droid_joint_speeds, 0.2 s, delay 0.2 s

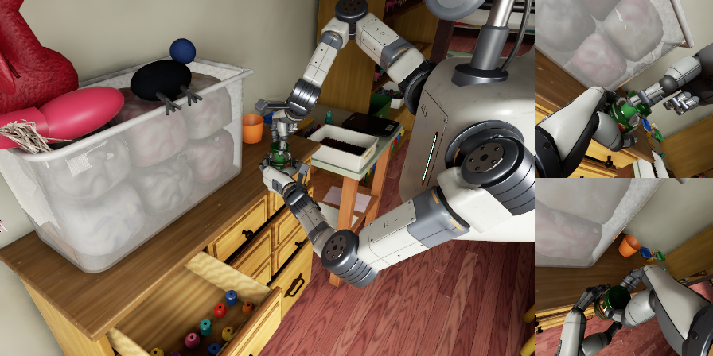R joints -50 128 34 130 67 -88 142, 373 -297 283, 2 -4 -100, 36 -93 4, 45, tips 28 14 124, 23 76 125, 5 73 123, -10 43 56, -22 42 50. L joints 40 -4 -90 66 81 19 51, 366 -301 231, -20 -98 -2, -98 20 -1, 61, tips 16 -13 124, 21 -90 125, 4 -88 126, -13 -79 122, -28 -81 109. Torso joints 631. Camera 345 601 771, 6 -83 -56, -100 -7 0

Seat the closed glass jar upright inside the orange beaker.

[0.01, -0.01, -0.01, 0.00, -0.01, 0.00, -0.01, 0.70, -0.019, -0.003, 0.000, 0.000, 0.000, 0.000, 0.000, 0.000, 0.000, 0.000, 0.000, 0.000, 0.000, 0.000, 0.000, 0.00, 0.01, 0.00, 0.01, 0.00, 0.00, -0.01, 0.10, 0.000, 0.006, 0.002, 0.000, -0.020, -0.002, 0.000, -0.002, -0.002, 0.002, -0.021, -0.003, 0.000, -0.014, -0.006, 0.000]
